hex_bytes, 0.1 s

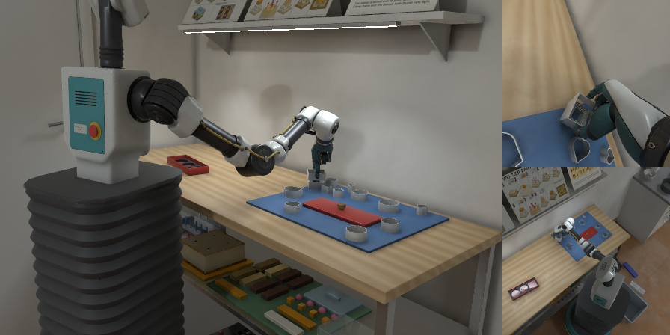R 245 434 1660, 0 100 0, 4 0 100, 39, tips 15 10 125, 15 84 126, 7 44 67, -10 42 59, -22 41 53. Base. Camera 500, 0 25 97, 100 -1 0

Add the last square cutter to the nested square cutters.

80280180F7FD7F67F2C10800800800800800800800800800800800800800800800800800800
